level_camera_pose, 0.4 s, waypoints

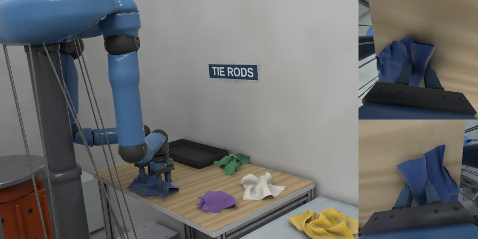R -128 670 1701, 1 100 0, -80 1 -60, 35. L -208 667 1808, 0 100 0, 80 0 60, 34. Base. Camera 1544, -2 22 98, 100 9 0
R468667675501600500420501440035 L448667702500600500580500560034 B500500500

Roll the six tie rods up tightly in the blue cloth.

R468668675500600500421500439030 L448666702501600500580500560050
